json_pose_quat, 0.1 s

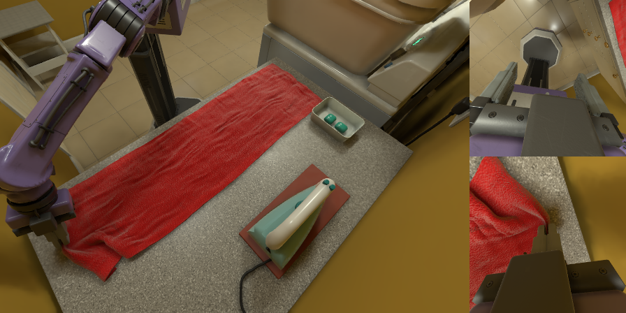R -20 -928 44, -5 -41 -91, -82 -51 27, 4. L 357 -30 310, 0 0 -100, 0 -100 0, 94. Camera 351 -990 586, 2 49 -87, 100 5 5
{"right": {"position": [-0.020, -0.928, 0.044], "rotation": [0.195, 0.866, -0.454, 0.075], "gripper": 0.004}, "left": {"position": [0.357, -0.030, 0.310], "rotation": [0.000, -1.000, 0.000, 0.000], "gripper": 0.094}}

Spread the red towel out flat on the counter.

{"right": {"position": [-0.001, -0.908, 0.103], "rotation": [0.163, 0.889, -0.424, 0.057], "gripper": 0.002}, "left": {"position": [0.358, -0.029, 0.310]}}
